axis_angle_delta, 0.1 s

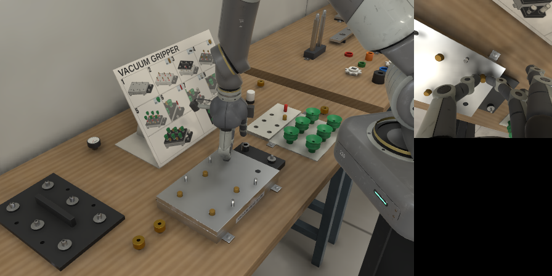R 299 -353 864, -2 -4 -100, -43 -90 5, 10, tips 0 -18 175, 30 99 175, 0 16 178, -30 99 175. Base. Camera 562 501 1510, -19 -80 -56, -97 23 0

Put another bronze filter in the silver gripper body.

position: 0.0 0.0 0.0; gripper: 1.5; thumb: 0.0 -0.4 0.0; index: 0.0 0.0 0.0; middle: 0.0 0.3 0.0; ring: 0.0 0.0 0.0
base: 0.0 0.0 0.0
